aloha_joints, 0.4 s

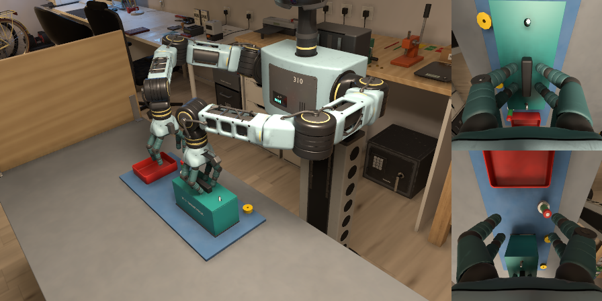R joints 110 47 -107 103 102 -85 -128, 475 -194 129, 0 0 -100, -100 -2 0, 77, tips 18 -47 131, 19 46 131, -19 46 132, -19 -46 131. L joints 94 14 -90 82 94 -92 -111, 486 4 121, 0 0 -100, 100 2 0, 26, tips 19 21 131, 19 -21 131, -19 -22 131, -19 22 131. Torso joints 672. Base. Camera 916 725 753, -49 -68 -53, -78 62 -8
[1.646, 0.245, -1.564, 1.429, 1.633, -1.604, -1.936, 0.23, 0.019, 0.021, 0.131, 0.019, -0.021, 0.131, -0.019, -0.022, 0.131, -0.019, 0.022, 0.131, 1.915, 0.828, -1.867, 1.796, 1.784, -1.478, -2.234, 0.69, 0.018, -0.047, 0.131, 0.019, 0.046, 0.131, -0.019, 0.046, 0.132, -0.019, -0.046, 0.131, 0.672, 0.000, 0.000, 0.000]

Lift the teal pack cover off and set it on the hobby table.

[1.646, 0.244, -1.564, 1.428, 1.634, -1.605, -1.936, 0.13, 0.019, 0.014, 0.131, 0.019, -0.014, 0.131, -0.019, -0.016, 0.131, -0.019, 0.014, 0.131, 1.915, 0.828, -1.867, 1.796, 1.784, -1.478, -2.234, 0.70, 0.019, -0.047, 0.131, 0.019, 0.047, 0.131, -0.019, 0.047, 0.131, -0.019, -0.047, 0.131, 0.672, 0.000, 0.000, 0.000]
